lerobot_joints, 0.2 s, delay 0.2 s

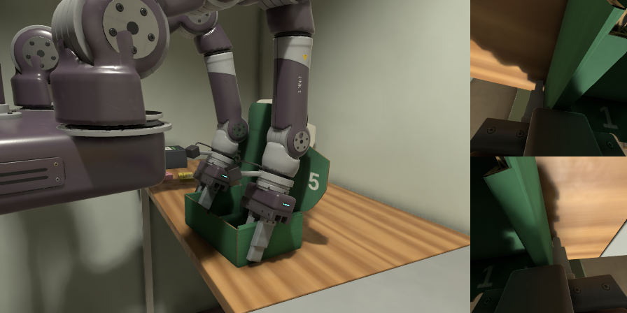R joints -3 55 12 112 9 22 0, 306 -164 23, -36 4 -93, -10 -99 0, 16. L joints -20 63 4 100 10 39 5, 330 62 26, -45 5 -89, -11 -99 0, 19. Torso joints 758. Base. Camera -80 -589 323, 62 76 -20, 78 -63 1
{"right_j1.pos": -2.8, "right_j2.pos": 55.4, "right_j3.pos": 12.1, "right_j4.pos": 112.3, "right_j5.pos": 9.0, "right_j6.pos": 21.5, "right_j7.pos": -0.4, "right_grip.pos": 17, "left_j1.pos": -20.5, "left_j2.pos": 63.5, "left_j3.pos": 4.2, "left_j4.pos": 99.7, "left_j5.pos": 9.8, "left_j6.pos": 39.1, "left_j7.pos": 5.0, "left_grip.pos": 20, "t1.pos": 758.2, "forward.pos": 0.0, "left.pos": 0.0, "turn_left.pos": 0.0}

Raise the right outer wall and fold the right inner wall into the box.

{"right_j1.pos": -2.8, "right_j2.pos": 55.6, "right_j3.pos": 12.1, "right_j4.pos": 112.1, "right_j5.pos": 9.0, "right_j6.pos": 21.8, "right_j7.pos": -0.5, "right_grip.pos": 20, "left_j1.pos": -20.1, "left_j2.pos": 64.7, "left_j3.pos": 4.0, "left_j4.pos": 98.5, "left_j5.pos": 10.0, "left_j6.pos": 40.7, "left_j7.pos": 4.7, "left_grip.pos": 20, "t1.pos": 757.8, "forward.pos": 0.0, "left.pos": 0.1, "turn_left.pos": 0.0}
